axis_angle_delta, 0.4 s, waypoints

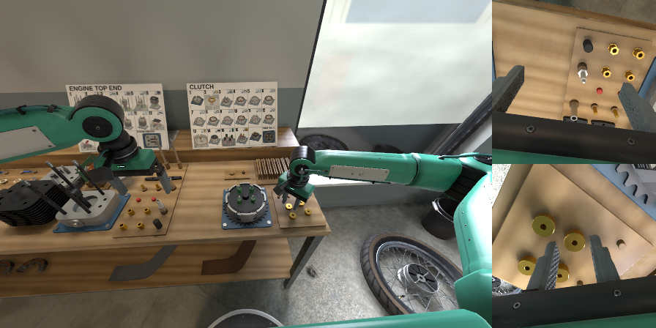R 500 -198 30, 0 0 -100, 70 72 0, 36. L 452 249 201, 1 0 -100, 2 100 0, 110. Base. Camera 139 -5 547, 76 -5 -65, -7 -100 0

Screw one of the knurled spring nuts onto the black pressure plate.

right position: 0.0 0.0 -1.6; rotation: 0.75 -0.66 -0.01 0.1
left position: 0.0 0.0 0.0
base: 0.0 0.0 0.0
